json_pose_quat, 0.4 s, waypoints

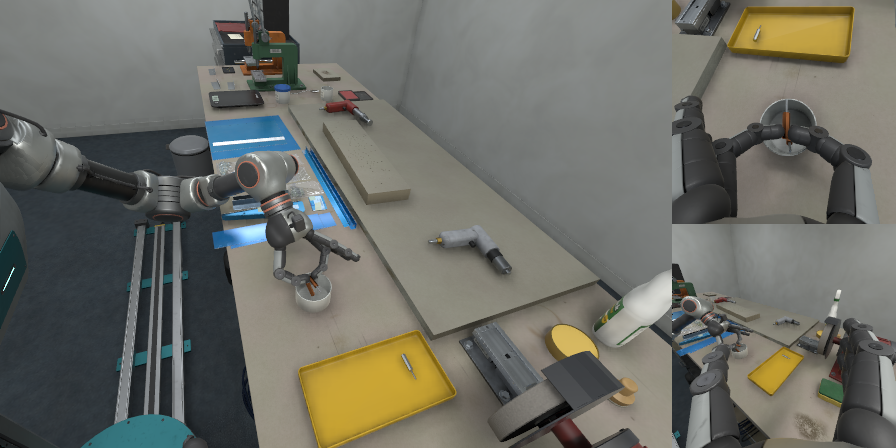R 403 -306 1191, 81 58 -7, 58 -80 12, 126, tips 0 -75 145, 23 74 147, 0 74 147, -23 74 147. L 552 53 956, 27 -67 -70, -96 -19 -19, 3, tips 0 13 129, 23 -92 138, 0 -7 131, -23 -92 138. Camera 417 -327 1459, 31 68 -66, 93 -35 8
{"right": {"position": [0.403, -0.306, 1.191], "rotation": [0.167, -0.682, -0.264, -0.661], "gripper": 0.126, "thumb": [0.000, -0.075, 0.145], "index": [0.023, 0.074, 0.147], "middle": [0.000, 0.074, 0.147], "ring": [-0.023, 0.074, 0.147]}, "left": {"position": [0.552, 0.053, 0.956], "rotation": [0.173, 0.686, -0.614, 0.350], "gripper": 0.003, "thumb": [0.000, 0.013, 0.129], "index": [0.023, -0.092, 0.138], "middle": [0.000, -0.007, 0.131], "ring": [-0.023, -0.092, 0.138]}}

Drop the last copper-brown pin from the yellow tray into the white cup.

{"right": {"position": [0.403, -0.305, 1.192]}, "left": {"position": [0.552, 0.054, 0.953], "gripper": 0.008, "thumb": [0.000, 0.016, 0.129], "middle": [0.000, -0.011, 0.131]}}
